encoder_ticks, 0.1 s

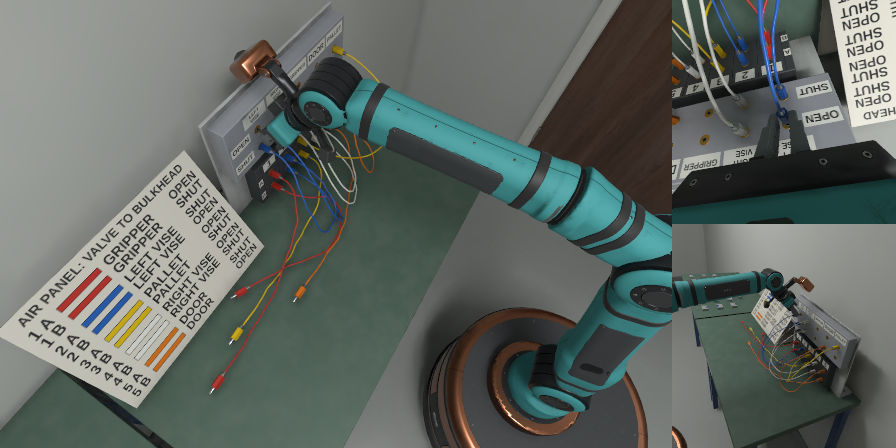R joints -12 9 77 -4 55 7, 870 151 270, 63 6 -78, -11 99 0, 14. Camera 429 518 897, 29 -39 -87, -78 -62 2
1916,2148,2923,1998,2675,2123,14

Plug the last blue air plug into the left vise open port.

1915,2158,2911,1994,2679,2129,0
